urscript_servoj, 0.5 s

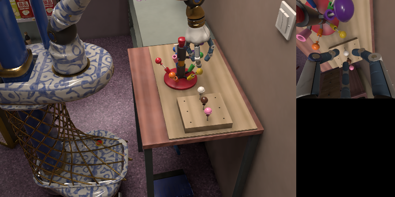R joints 37 33 39 90 -28 57 52, 579 -106 193, 13 -7 -99, 72 -68 15, 38, tips 0 -27 147, 24 14 147, -23 13 147. Torso joints 543. Base. Camera 390 -1074 916, -1 73 -69, 100 -2 -4
servoj([0.6541, 0.5768, 0.6734, 1.5741, -0.4847, 1.0023, 0.9062])
rq_move(187)
set_thumb([0.000, -0.027, 0.147])
set_index([0.024, 0.014, 0.147])
set_middle([-0.023, 0.013, 0.147])
set_torso([0.543])
set_base([0.000, 0.000, 0.0000])

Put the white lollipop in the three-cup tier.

servoj([0.7524, 0.6308, 0.6157, 1.7154, -0.5620, 0.7090, 0.9589])
set_thumb([0.000, -0.026, 0.147])
set_index([0.024, 0.013, 0.147])
set_middle([-0.022, 0.014, 0.147])
